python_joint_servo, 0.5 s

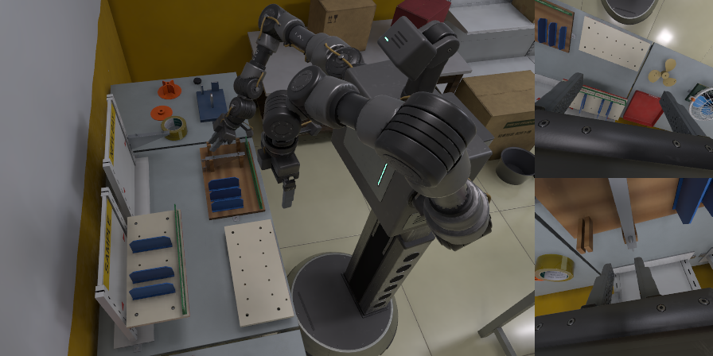R joints 62 81 -112 112 -7 -35 104, 431 -514 131, 57 -8 -82, 14 99 0, 30. L joints 148 5 -113 113 -49 47 -157, 386 32 552, 0 0 -100, 0 100 0, 110. Torso joints 888. Base. Camera 612 548 1287, -22 -57 -79, -94 33 3
right.servo_j([1.078, 1.407, -1.950, 1.961, -0.120, -0.616, 1.808])
right.gripper.move(0.030)
left.servo_j([2.588, 0.092, -1.976, 1.967, -0.848, 0.818, -2.737])
left.gripper.move(0.110)
torso.move(0.888)
base.move(0.000, 0.000, 0.000)

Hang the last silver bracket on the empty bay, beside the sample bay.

right.servo_j([0.972, 1.426, -1.991, 2.064, 0.066, -0.706, 1.706])
